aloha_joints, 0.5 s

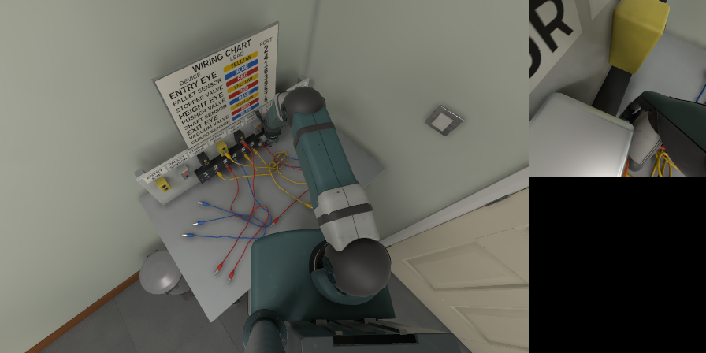R joints -13 73 75 20 82, 650 172 46, -4 60 -80, 40 -72 -57, 1, tips 12 35 105, 18 58 108, 7 45 63. Torso joints 859. Camera 3 170 942, 47 -1 -88, -2 -100 0
[-0.226, 1.279, 1.305, 0.343, 1.438, 0.02, 0.012, 0.035, 0.105, 0.018, 0.058, 0.108, 0.007, 0.045, 0.063, 0.859]

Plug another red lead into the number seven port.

[-0.226, 1.278, 1.310, 0.339, 1.433, 0.17, 0.016, 0.025, 0.106, 0.017, 0.068, 0.107, 0.007, 0.044, 0.070, 0.858]
